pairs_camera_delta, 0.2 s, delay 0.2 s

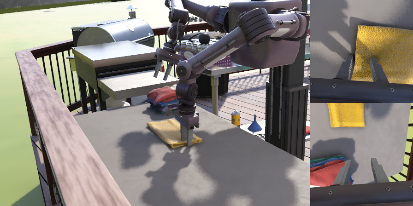R 26 -122 1631, -32 94 12, -86 -24 -45, 40. L 123 143 1380, 3 92 40, -40 -35 85, 37. Base. Camera 1375, -7 -95 -30

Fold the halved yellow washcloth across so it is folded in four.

R: position x=+0 y=+0 z=+0 | L: position x=-1 y=+0 z=+3 rotation rx=+1.3 ry=-0.3 rz=+0.4 grip=-11 | base forward=+0 left=+0 turn_left=+0.0
